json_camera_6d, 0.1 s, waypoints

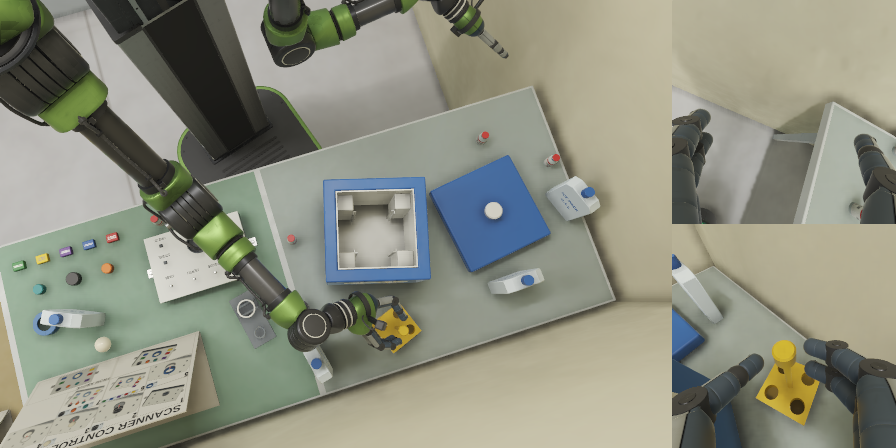R 139 235 1164, 75 38 54, -38 92 -13, 36, tips 0 -27 145, 12 26 146, -12 26 146. L 380 -482 1320, 59 6 81, 52 73 -43, 126, tips 0 75 145, 12 -74 147, -12 -74 147. Base. Camera 1350, 1 -15 -99
{"right": {"position": [0.139, 0.235, 1.164], "rotation": [0.549, 0.105, -0.829, -0.376, 0.917, -0.132], "gripper": 0.036, "thumb": [0.000, -0.027, 0.145], "index": [0.012, 0.026, 0.146], "middle": [-0.012, 0.026, 0.146]}, "left": {"position": [0.380, -0.482, 1.320], "rotation": [0.615, -0.678, -0.402, 0.524, 0.732, -0.435], "gripper": 0.126, "thumb": [0.000, 0.075, 0.145], "index": [0.012, -0.074, 0.147], "middle": [-0.012, -0.074, 0.147]}, "base": [0.000, 0.000, 0.000]}

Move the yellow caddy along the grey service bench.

{"right": {"position": [0.147, 0.240, 1.176], "rotation": [0.550, 0.106, -0.828, -0.376, 0.917, -0.133], "gripper": 0.025, "thumb": [0.000, -0.021, 0.145], "index": [0.012, 0.020, 0.146], "middle": [-0.012, 0.020, 0.146]}, "left": {"position": [0.380, -0.482, 1.320], "rotation": [0.614, -0.679, -0.403, 0.523, 0.732, -0.436], "gripper": 0.126, "thumb": [0.000, 0.075, 0.145], "index": [0.012, -0.074, 0.147], "middle": [-0.012, -0.074, 0.147]}, "base": [0.000, 0.000, 0.000]}
